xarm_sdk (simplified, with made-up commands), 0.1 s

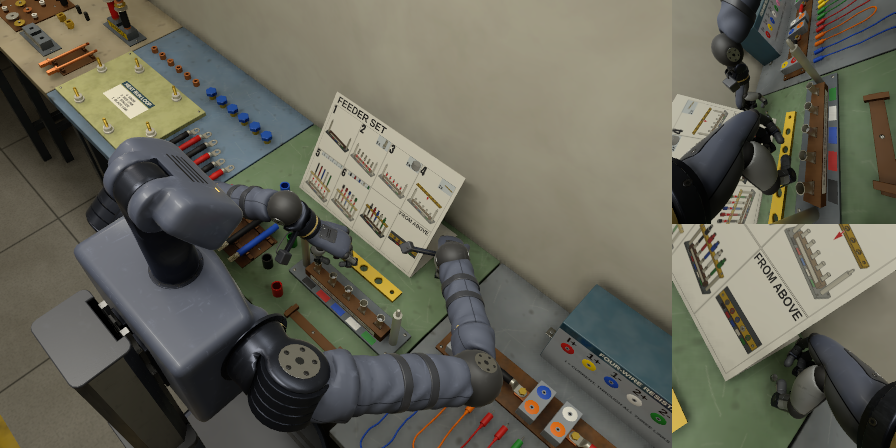R 630 -124 828, 0 0 -100, 87 50 0, 11, tips 18 28 107, 18 66 108, 6 43 74, -10 40 66, -21 39 60. L 402 25 916, 10 7 -99, -57 82 0, 9, tips 17 -30 106, 18 -64 108, 6 -43 74, -10 -40 66, -22 -39 59. Base. Camera -94 -491 2027, 42 43 -80, 72 -70 0
right.set_servo_cartesian([629.7, -124.0, 828.4, 179.8, -0.1, 119.7])
right.set_gripper_position(99)
right.move_thumb(18.0, 28.5, 106.9)
right.move_index(17.7, 65.9, 108.1)
right.move_middle(6.1, 43.4, 74.2)
right.move_ring(-9.6, 40.3, 66.4)
right.move_little(-21.4, 38.8, 60.1)
left.set_servo_cartesian([402.3, 25.1, 916.2, 179.9, 6.8, -145.5])
left.set_gripper_position(82)
left.move_thumb(17.3, -29.6, 106.1)
left.move_index(17.7, -64.3, 108.1)
left.move_middle(6.5, -43.5, 74.2)
left.move_ring(-9.7, -40.4, 66.0)
left.move_little(-21.6, -39.2, 59.1)
base.move(0.0, 0.0, 0.0)

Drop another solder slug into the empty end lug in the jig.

right.set_servo_cartesian([629.8, -124.3, 826.4, 179.8, 0.0, 119.7])
right.set_gripper_position(97)
right.move_thumb(17.5, 29.0, 106.1)
right.move_index(17.7, 66.0, 108.2)
right.move_middle(6.1, 43.3, 74.3)
right.move_ring(-9.7, 40.9, 65.9)
right.move_little(-20.4, 38.8, 59.8)
left.set_gripper_position(87)
left.move_thumb(17.2, -29.5, 106.1)
left.move_index(17.7, -64.7, 107.3)
left.move_middle(5.7, -43.6, 74.5)
left.move_ring(-9.7, -40.4, 66.2)
left.move_little(-21.4, -39.2, 59.1)
